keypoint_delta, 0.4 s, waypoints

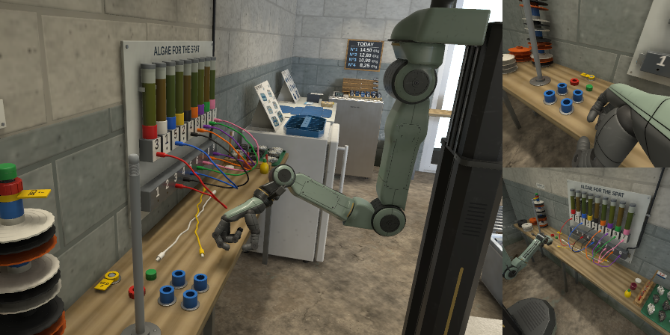R -12 584 1004, -1 87 -49, -100 -2 -1, 18, tips 22 30 129, 23 82 130, 8 52 90, -13 48 80. Camera 1400, 2 31 95, 100 -5 0

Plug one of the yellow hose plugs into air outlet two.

R431522565521495498512496488t500499501i500500500m500500500r500499499
